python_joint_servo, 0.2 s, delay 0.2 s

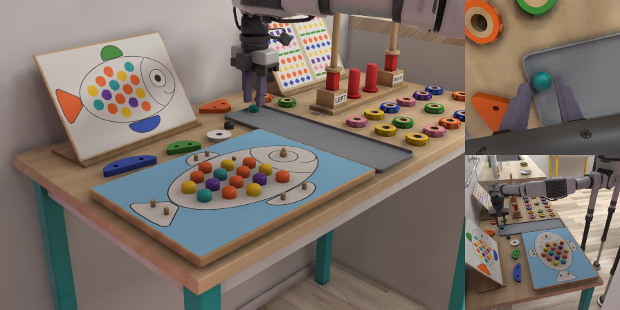R joints -7 94 104 75 83 78 43, 772 -302 805, 1 0 -100, -94 34 0, 31. Torso joints 603. Base. Camera 254 837 1200, 41 -82 -40, -89 -45 -1
arm.servo_j([-0.121, 1.639, 1.808, 1.315, 1.448, 1.359, 0.746])
arm.gripper.move(0.031)
torso.move(0.603)
base.move(0.000, 0.000, 0.000)

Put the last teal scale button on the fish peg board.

arm.servo_j([-0.119, 1.621, 1.821, 1.310, 1.462, 1.341, 0.746])
